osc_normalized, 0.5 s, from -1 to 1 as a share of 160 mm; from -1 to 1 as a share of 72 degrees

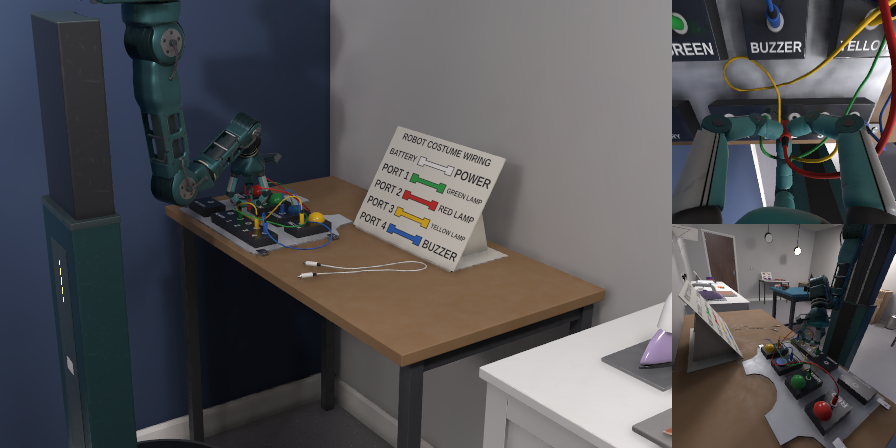R 380 160 75, 1 0 -100, -49 -87 0, 7, tips 0 -11 133, 11 6 137, -10 6 137. Base. Camera -655 -1921 825, 50 80 -33, 85 -53 0

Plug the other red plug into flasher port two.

[-0.051, -0.053, -0.077, 0.004, 0.003, -0.013, 1.00, 0.000, 0.000, 0.000, 0.000, 0.000, 0.000, 0.000, 0.000, 0.000, 0.000, 0.000, 0.000]
